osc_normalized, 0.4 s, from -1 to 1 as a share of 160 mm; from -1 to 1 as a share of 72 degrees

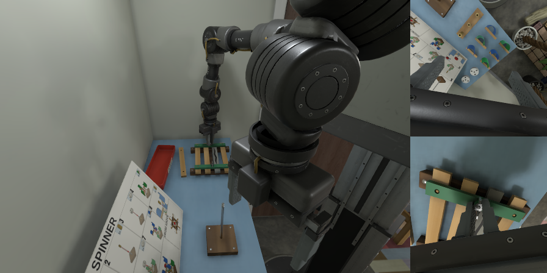R 84 -672 61, 0 0 -100, -100 -3 0, 13. L 457 -8 424, 0 0 -100, 0 100 0, 110. Base. Camera 628 102 687, -47 -71 -53, -83 56 -1

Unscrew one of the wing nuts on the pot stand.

[-0.001, 0.005, 0.000, 0.002, 0.001, 0.347, 0.24, 0.000, 0.000, 0.000, 0.000, 0.000, 0.000, -1.00, 0.000, 0.000, 0.000]
